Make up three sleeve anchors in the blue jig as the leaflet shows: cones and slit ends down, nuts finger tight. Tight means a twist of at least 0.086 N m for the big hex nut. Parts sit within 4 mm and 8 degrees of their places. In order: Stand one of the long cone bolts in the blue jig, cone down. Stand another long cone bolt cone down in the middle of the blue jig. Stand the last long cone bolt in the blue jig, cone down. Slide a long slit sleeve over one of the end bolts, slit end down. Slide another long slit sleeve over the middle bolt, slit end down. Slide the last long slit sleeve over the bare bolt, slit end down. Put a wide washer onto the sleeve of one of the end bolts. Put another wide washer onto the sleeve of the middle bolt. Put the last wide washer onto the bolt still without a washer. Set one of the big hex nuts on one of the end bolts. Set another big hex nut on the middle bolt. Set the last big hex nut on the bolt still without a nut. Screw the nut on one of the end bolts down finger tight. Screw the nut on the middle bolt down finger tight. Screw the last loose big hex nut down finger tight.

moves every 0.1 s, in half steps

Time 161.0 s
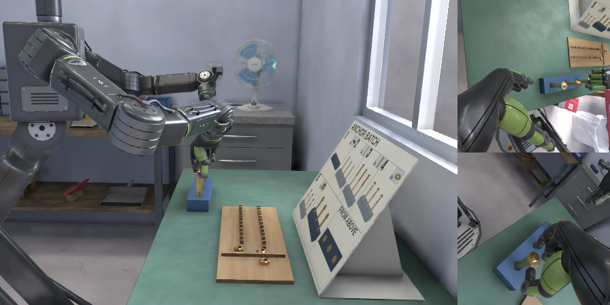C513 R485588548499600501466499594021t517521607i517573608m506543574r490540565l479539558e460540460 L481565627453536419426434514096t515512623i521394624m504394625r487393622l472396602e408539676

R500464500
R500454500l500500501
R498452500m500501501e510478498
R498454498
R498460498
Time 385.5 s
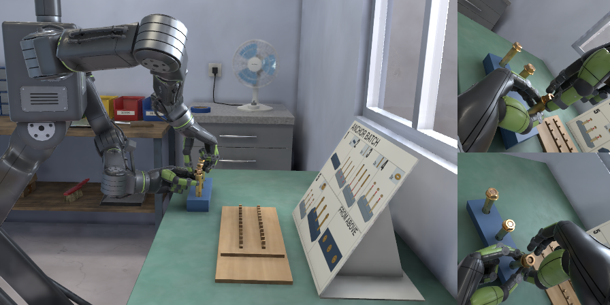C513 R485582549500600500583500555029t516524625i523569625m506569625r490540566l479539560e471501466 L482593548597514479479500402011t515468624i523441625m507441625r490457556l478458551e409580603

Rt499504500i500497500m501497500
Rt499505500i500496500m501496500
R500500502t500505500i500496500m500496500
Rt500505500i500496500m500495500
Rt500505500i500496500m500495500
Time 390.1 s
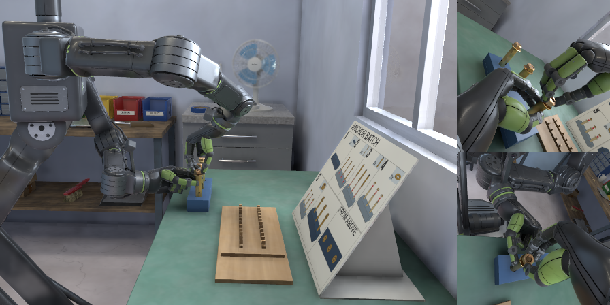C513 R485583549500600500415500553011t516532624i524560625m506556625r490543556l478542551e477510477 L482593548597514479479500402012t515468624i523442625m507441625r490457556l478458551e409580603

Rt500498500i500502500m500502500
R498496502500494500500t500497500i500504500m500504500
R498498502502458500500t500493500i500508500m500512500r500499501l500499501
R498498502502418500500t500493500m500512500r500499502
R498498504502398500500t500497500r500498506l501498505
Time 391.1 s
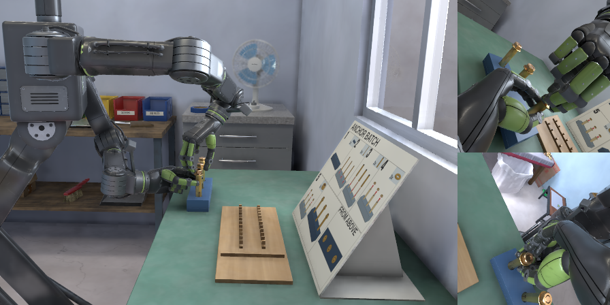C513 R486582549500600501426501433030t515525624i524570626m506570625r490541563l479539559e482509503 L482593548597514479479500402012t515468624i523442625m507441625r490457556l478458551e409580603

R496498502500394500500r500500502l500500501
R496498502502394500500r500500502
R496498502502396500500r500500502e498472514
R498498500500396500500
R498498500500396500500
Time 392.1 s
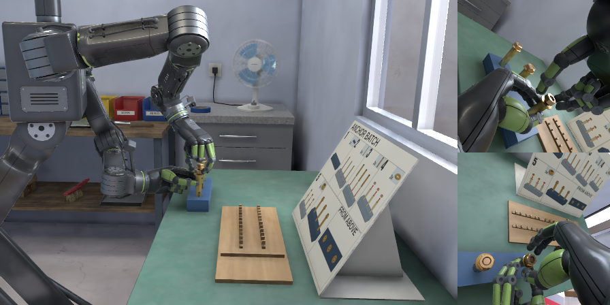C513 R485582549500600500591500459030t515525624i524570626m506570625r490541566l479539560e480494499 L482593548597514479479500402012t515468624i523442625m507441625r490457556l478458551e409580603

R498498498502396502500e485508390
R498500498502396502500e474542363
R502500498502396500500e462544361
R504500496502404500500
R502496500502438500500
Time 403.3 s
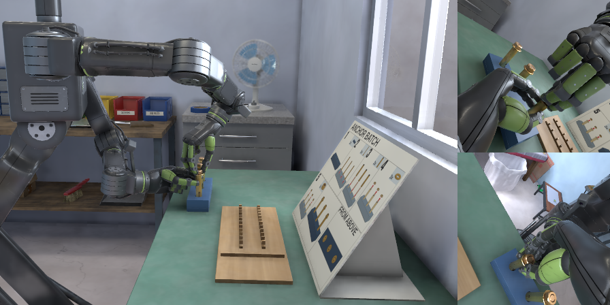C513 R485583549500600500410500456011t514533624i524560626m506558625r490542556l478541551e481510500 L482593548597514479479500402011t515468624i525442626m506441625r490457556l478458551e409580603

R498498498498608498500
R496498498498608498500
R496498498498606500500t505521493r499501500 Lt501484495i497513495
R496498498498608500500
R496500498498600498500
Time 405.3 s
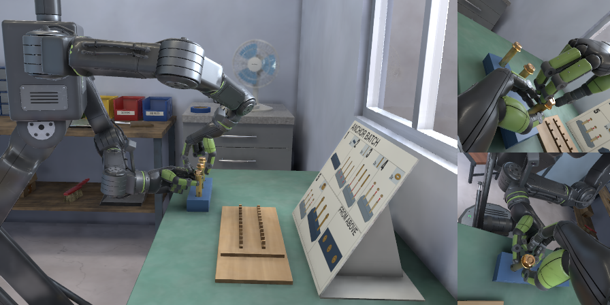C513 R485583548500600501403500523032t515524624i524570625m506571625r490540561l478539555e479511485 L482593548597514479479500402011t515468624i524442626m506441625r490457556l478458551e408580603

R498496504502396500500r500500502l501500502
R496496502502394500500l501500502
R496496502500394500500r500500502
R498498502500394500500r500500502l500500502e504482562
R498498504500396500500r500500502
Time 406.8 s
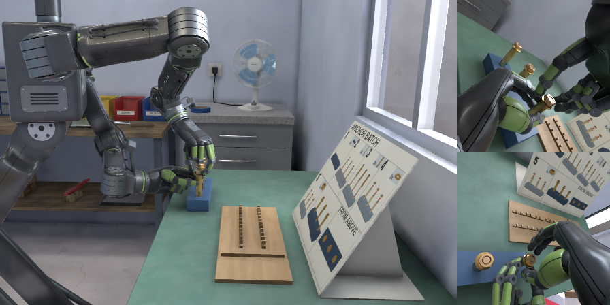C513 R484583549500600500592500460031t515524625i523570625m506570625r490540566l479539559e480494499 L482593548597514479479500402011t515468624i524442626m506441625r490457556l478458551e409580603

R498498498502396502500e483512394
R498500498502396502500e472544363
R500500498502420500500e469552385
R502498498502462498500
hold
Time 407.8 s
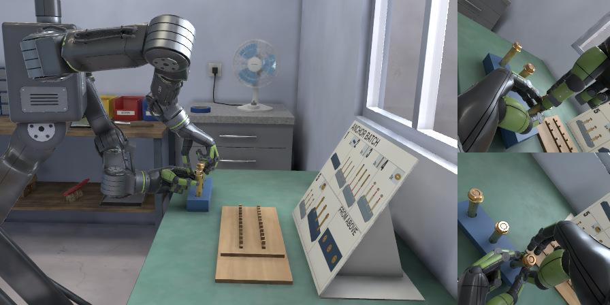C513 R484583548500600501594500534031t515524625i523570625m506570625r490540566l479539559e475501473 L482593548597514479479500402012t515468624i524442626m506441625r490457556l478458551e409581603

hold
hold
hold
R500496502498500500500t500506500i500496500m500495500
R500494502
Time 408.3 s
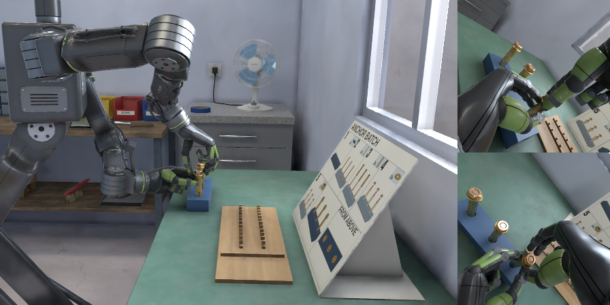C513 R485583548500600500594500534025t515527625i523568625m506567626r490540566l479539559e475501473 L482593548597514479479500402012t515468624i524442626m506441625r490457556l478458551e409581603

Rt500506500i500496500m500495500
R498496502t500505500i500496500m500495500
Rt500505500i500496500m500495500
Rt500500499i500496500m500495500
Rt500500499i500496500m500499499
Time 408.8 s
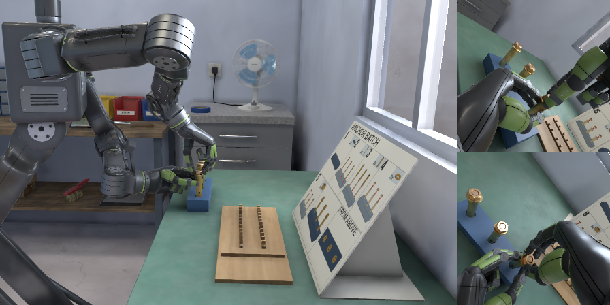C513 R485582548500600500594500534016t515530625i523562625m506561626r490540566l479539559e475500473 L482593548597514479479500402012t515468624i524442626m506441625r490457556l478458551e409581603

R498498502500506500500t500507498i500499499m500498498
R496500502498540500500t501517496i499496499m500495498r500500498l500501498
R496500504498578498500t502522493i499493497m500492497r500500497l501500497 Li497513494
R496498506498596498500t503516495m500493498r500500497l501501497
R498498506498600498500t504517494i499491497m499492497r500500497l501501498
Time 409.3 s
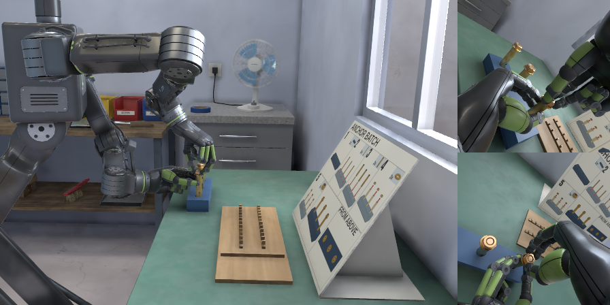C513 R485583549499600500598501478011t514534624i524562625m506560625r490540563l479540556e479505485 L482593548597514479479500402011t516468624i524442625m506441625r490457556l478458551e409581603

R498498506496600498500t504519493i498491497m499491496r500500497l500500498e517530584
R496498504496600498500t504520493i498490497r500500497l500500498e511494588 Le498498498
R498498506498600498500r500500497l500500498e505464588
R498496506498600498500r500501497l500501498e500464572
R498496504498600498500e499486548
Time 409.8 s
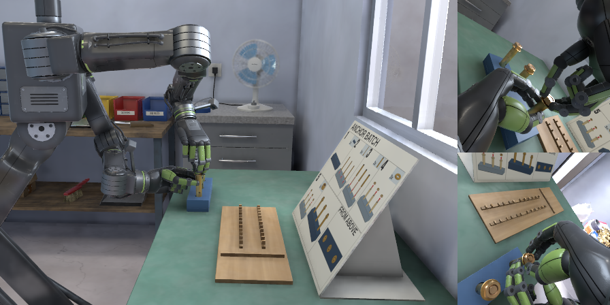C513 R485583549500600500541500409011t514535624i524563625m506559625r490541558l479540553e481503506 L482593548597514479479500402011t516468624i524442625m506441625r490457556l478458551e409581603

R500496502496600498500e499498532
R500498502498600498500t504519493i498488496r500501498l500501498e499500522
R500496502498600498500
R500496502498600500500
R500498500498598500500r499502499
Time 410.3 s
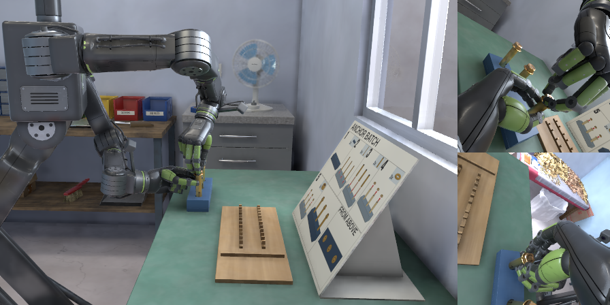C513 R485583549500600499451499413010t515535624i524563625m506559625r490542556l478542551e481506509 L482593548597514479479500402012t516468624i524442625m506441625r490457556l478458551e408580603

R500498500498598498500
R500496500498592498500e501510462
R498496500500558500500
R498496500500520500500
hold
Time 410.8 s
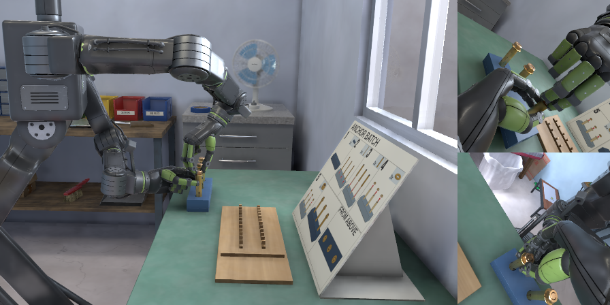C513 R486583549500600499413499451010t515535624i524563625m506559625r490543556l478542551e482508502 L482593548597514479479500402012t516468624i524442625m506441625r490457556l478458551e408580603

hold
hold
hold
R496494502
hold
hold
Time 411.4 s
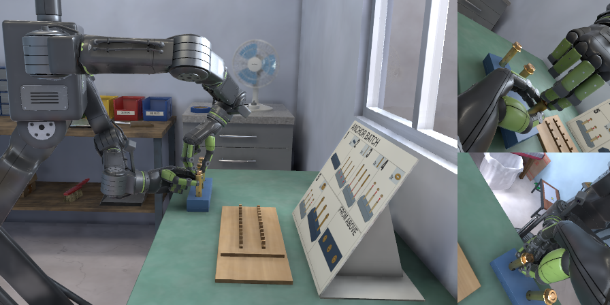C513 R485583549500600500413500450010t515535624i524563625m506558625r490543556l478542551e482508502 L482593548597514479479500402012t516468624i524442625m506441625r490457556l478458551e408580603

hold
R498494502t502509497i499493498m500496499
Rt499500500i500499500m500500501
Rt500498500i500502500m500502500
R498494502500494500500t500496500i500504500m500504499
R498496502502460500500t500491500i500508500m500509500r500499502l500499501
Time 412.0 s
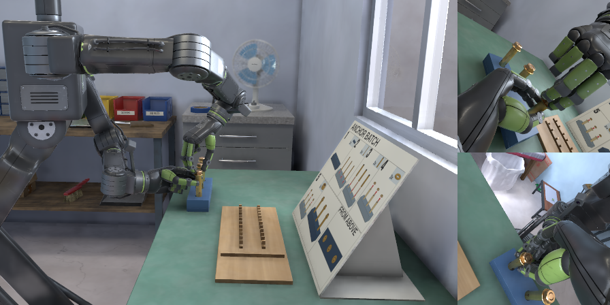C513 R486582549500600500416500446018t515532624i524567626m506562625r490543556l478542551e482508503 L482593548597514479479500402012t516468624i524442625m506441625r490457556l478458551e408580603

R496498502502422500500m500508500r501496503l501498505
R496500502500404500500i500501499r500499505l500499504
R496498502500402500500m501502500r500499503l501498504e497476534
R496498502502402502500i500498500r500501505l501499504
R496498500502402502500l501500504
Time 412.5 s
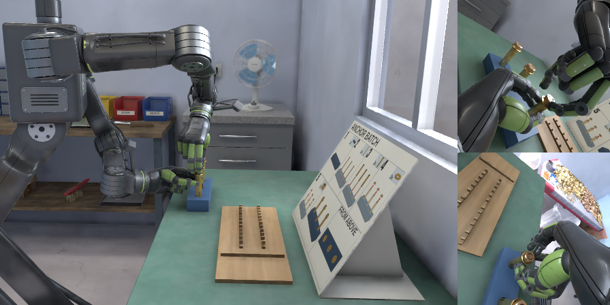C513 R485582550500600500490500401029t515525624i524570625m506569625r490541563l479539557e481503510 L482593548597514479479500402012t516468624i524442625m506441625r490457556l478458551e409581603

R498498500502402500500r500501503
R498498500502402500500r500500502
R498498500500404500500l500500501
R498498498500404500500r500499501e497466476
R498498498502402502500r500499501
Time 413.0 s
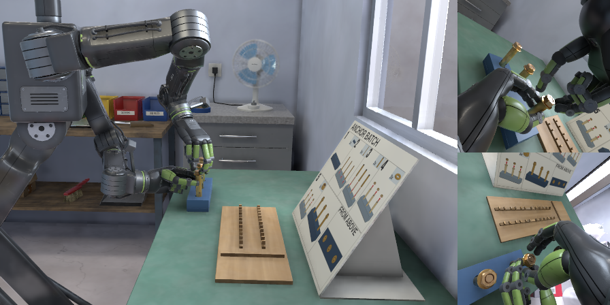C513 R485582550500600499574500432029t515525624i524569625m507569625r490541566l479539560e481496507 L482593548597514479479500402012t515468624i524442625m506441625r490457556l478458551e409581603

R496498500502410502500 Lt500483494i497512496m500507497
R496498500500444500500
R498498500500480500500
hold
hold
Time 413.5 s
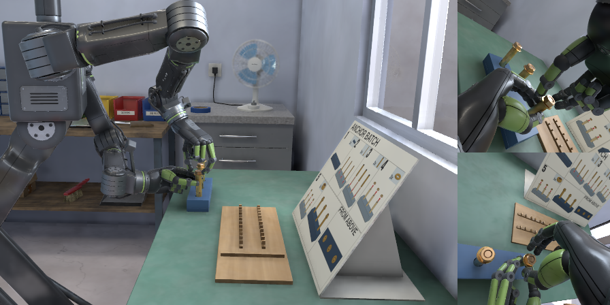C513 R484582549499600499592500462029t515525624i524569625m507569625r490540566l479539560e480492501 L482593548597514479479500402012t515468624i523442626m507441625r490457556l478458551e408580603

hold
hold
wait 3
R500500498502500498500t500505500i500495500m500495500 L498502502t501475491i498515494m499510495
R502500494 L498504502t502474490i498516493m499511495
Ri500494500m500495500 Lt502473490
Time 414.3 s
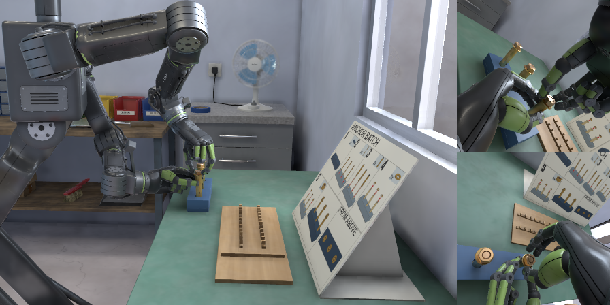C513 R485583549500600500592500461022t515528624i524566626m507565625r490540566l479539560e480492500 L482593548597514479479500402011t515468624i524442626m507442625r490457556l478458551e408580603

Rt500504500i500494500m500495500 L498502500
Ri500494500m500495500
Rt500504500i500494500m500495500
Rt501505499i499496499m500498499
Rt502516495i498492497m499494497r500500497l500500498
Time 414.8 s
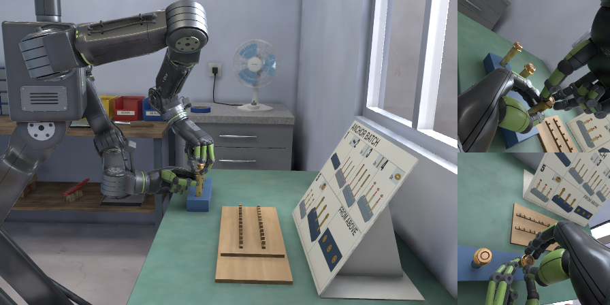C513 R485583548500600500592500461015t515530625i524560626m507561626r490540566l479539560e480492500 L482593548597514479479500402011t516468624i524442625m508442625r490457556l478458551e408580603

R496502502t503526489i497488494m499489494
R498504502500506500500t503527489i497486494m499489494r500500497l501500497
R498506502500540500500t503526489i497483494m500488495r500500497
R498506504498576500500t503525490r500500497l501501497e505526546
R498506504498592500500r500500497
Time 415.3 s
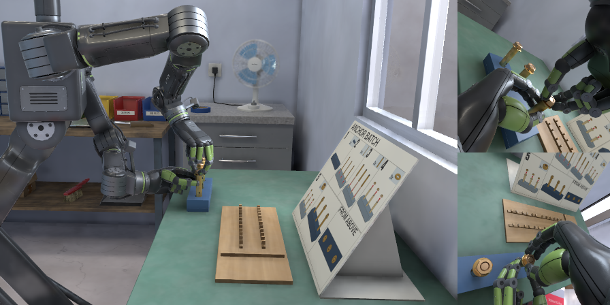C513 R485583549501600500577500437011t512533623i525559625m507559624r490540561l479540556e480495505 L482593548597514479479500402011t516468624i525442626m508442625r490457556l478458551e408580603

R496508504498594500500t507526490i497485494m499488495r500500497l500500498
R496508504498586500500r500501497l500500498
R496508504500576500500
R496508504500572500500t510526490l500501498
R496508502500572500500t511526489r499501498
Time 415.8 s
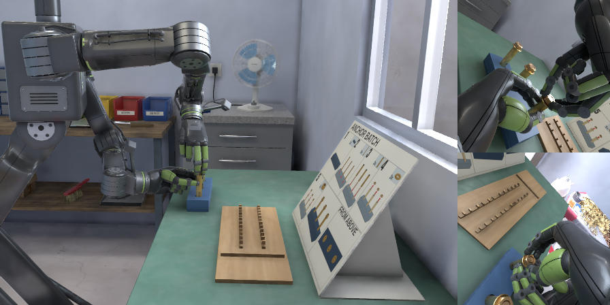C513 R485583549501600499512499401010t510534623i525558625m507560624r490541558l479540553e481502510 L482593548597514479479500402011t516467624i525442626m508441625r490457556l478458551e408580603

R498508502500570500500 Li496518493
R498508502502570500500
R498508502502572500500t511526490i495485494r500502499l500501499
R498508502500572500500
R500508502500570500500
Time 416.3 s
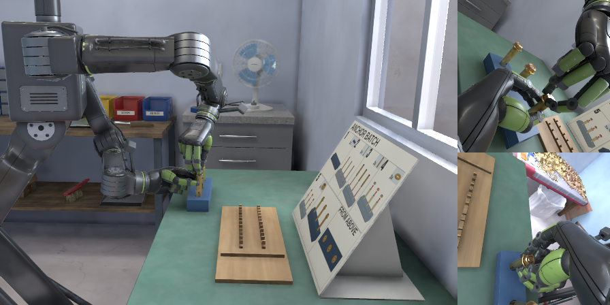C513 R485583549501600499449500414010t511534623i524559626m507559624r490543556l478542551e482508508 L482593548597514479479500402011t516467624i525441626m508441625r490457556l478458551e408580603

R500508502500566500500
R498508500500542500500t512526489 Lt501476490i495519491m498512494
R498506500502516500500
hold
R496508502500502500500 Lt501482493i497515494m499509496
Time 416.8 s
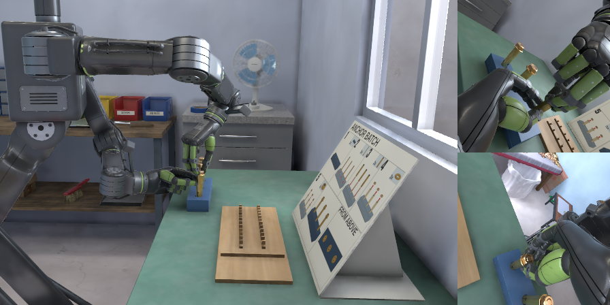C513 R486583549501600500425501434009t517533624i524561626m506555623r490543556l478542551e482510504 L481593548597514479479500402001t515461622i523446624m506444624r490457556l478458551e408581603

Ri497481492m499495498 Lt502486495i499507498r500500501
hold
R496506500t503526489i496479491m500499500 Lt502489496i499505498m499505497l500500501
Rt502519493i495484494m500502501 Lt501495498i499503499m499503498r500501501l500501502
R496504500t501507498i497495498m500501500 Lt500501500i499500500m500500499r500501502l501501503
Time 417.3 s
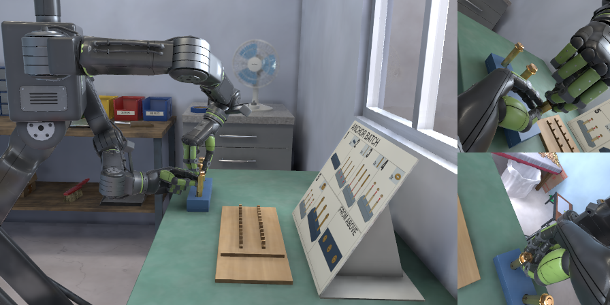C513 R486584549501600500425501434007t519534623i526562626m506551622r490543556l478542551e482510504 L481593548597514479479500402001t515461622i523446624m506444624r490457557l478459552e408581603

R496500500t500499500i500501500m500501500 Lr500501503l501501503
Rt501497500i501503500m500503500 Lr500501503
R496498500t500495500i500505500m500506501 Lr500501503l500500502
R496496500t498491500i499508499m500513502r500498504l501498502e502492500 Li500501500m500500501
R498492500500494500500t496491500i499505499m501513502l500499503
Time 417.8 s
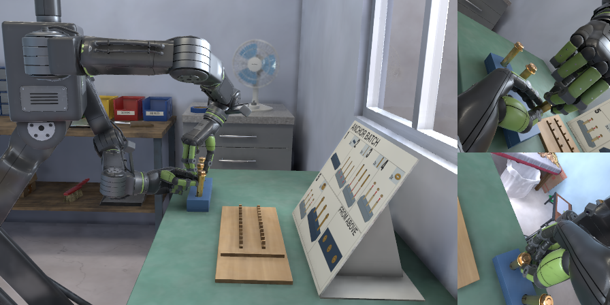C513 R486583549501600500425500434021t519527624i525568626m506559623r490543557l478541551e482509504 L482593548597514479479500402004t516463622i523445625m506443624r490459561l478460556e408581603

R498494500502458500500t496495500i499502499m501510502r500498507l501498506
R498496500502420502500t498500500i499500500r500500504l500499504 Lt500499500i500503499m500501500
R496498502500404500500i499499500m500502501r500500502l500500502
R496498502500402500500m500501501r500500502l500500502
R498498500502400500500e498472508
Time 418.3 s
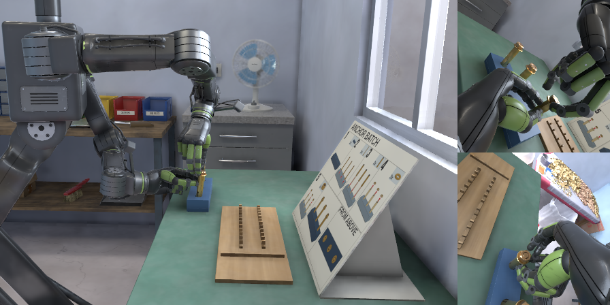C513 R485583549500600500483500401030t516523624i524569625m506569625r490541563l478540557e481505509 L482593548597514479479500402003t516463622i523445625m506444625r490459562l478460556e408581603

R498498498502400500500r500500502
R498498500500402500500r500500502l500500501
R498498500500402500500i500499500
R498498500502402500500r500499501l501500501e495464474
R498498498502402502500i500497500
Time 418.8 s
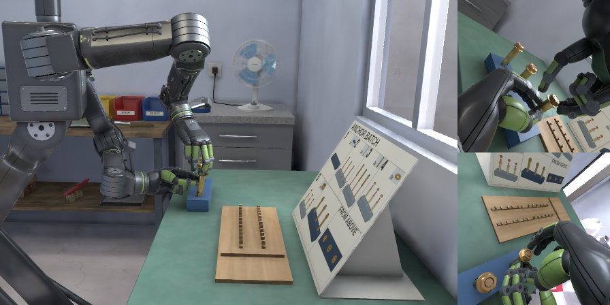C513 R485583549501600500569500428032t516524624i524572626m506569625r490541566l478539559e481496506 L482594548597514480479500402004t516462622i524444625m506443625r490459562l478460556e408581603

R498498500502400502500 L502498498500502500500t499499500m500502499l501501501
R498498500502408500500i499495500e494492428
R498498500500442500500i499495500
R496500500i499494499 Lt499498500
hold
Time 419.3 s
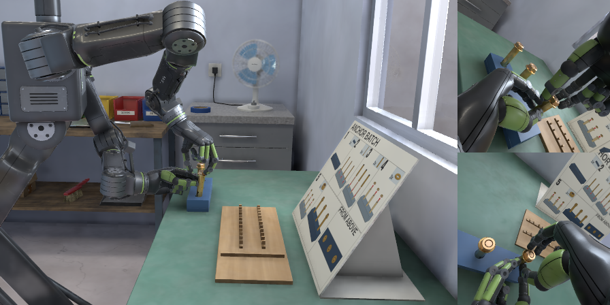C513 R485583548500600499599499484032t516524624i524572626m506570625r490540566l479539559e479493494 L482594548597514479479500402004t516463623i524444625m506443625r490459562l479461557e408581603

Ri500494498
Ri500494498
Ri500494498
Ri499493499
R498500504i499493499 L504492498t500499500i500501500m500501500
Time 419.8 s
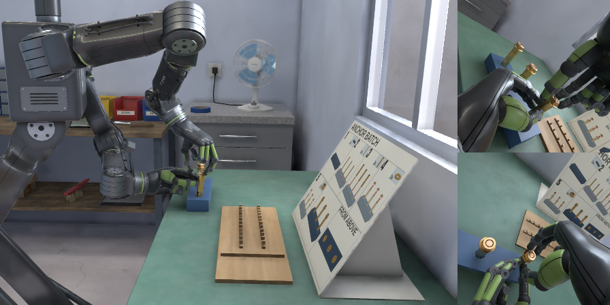C513 R485583549500600500599499484031t516524624i524571625m506570625r490540566l479539559e479493494 L482594548597514479479500402004t516463623i523445625m506443624r490459562l479461557e408581603

R498500506502502502500 L506488498t500501500i500499500m500499500
Lt500503500i500496500m500497500
Lt500505500i500494500m500494500
R496500502 Lt500509500i500489500m500491500r500500502l500500501
Lt501509501i500490500m500493501l500500502
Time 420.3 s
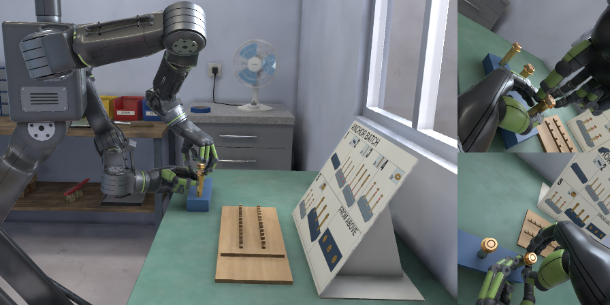C513 R484583549500600500599501484028t516524624i523565625m506569625r490540566l479539559e479493494 L482592548597514479479500402017t515470624i523438625m506437624r490459562l479461557e408580603

Ri500501500 L500496500t500507501i500494501r500500502
Ri500504501 Lt500501501i500499501r500500502l500500502
Ri500505501 Lt500498500
Lt500496500i500503500m500502500
Lt500494500i500506500m500505500
